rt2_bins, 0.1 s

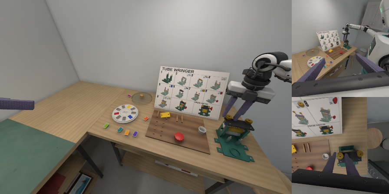R 532 -365 135, 0 0 -100, -43 -90 0, 35. L 261 299 341, 44 -82 -38, -80 -54 25, 128. Base. Camera 157 9 489, 81 9 -58, 11 -99 0

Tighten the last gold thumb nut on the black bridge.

0 128 128 128 128 128 168 186 128 128 128 128 128 128 0 128 128 128
